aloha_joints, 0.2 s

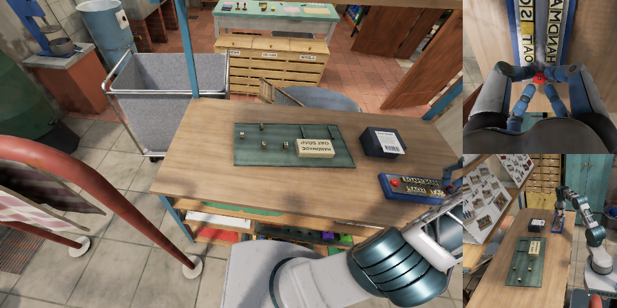R joints 67 -15 47 56 0 77 -8, 438 -548 64, 0 0 -100, 72 -69 0, 30, tips 0 -24 157, 24 0 157, 0 24 158, -25 0 158. Torso joints 547. Base. Camera 14 174 651, 60 9 -79, 15 -99 0
[1.171, -0.270, 0.815, 0.973, 0.001, 1.350, -0.134, 0.18, 0.000, -0.024, 0.157, 0.024, 0.000, 0.157, 0.000, 0.024, 0.158, -0.025, 0.000, 0.158, 0.547, 0.000, 0.000, 0.000]

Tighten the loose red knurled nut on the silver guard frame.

[1.256, -0.382, 0.839, 0.931, -0.006, 1.368, -0.615, 0.19, 0.000, -0.024, 0.157, 0.024, 0.000, 0.157, 0.000, 0.024, 0.158, -0.025, 0.000, 0.158, 0.547, 0.000, 0.000, 0.000]
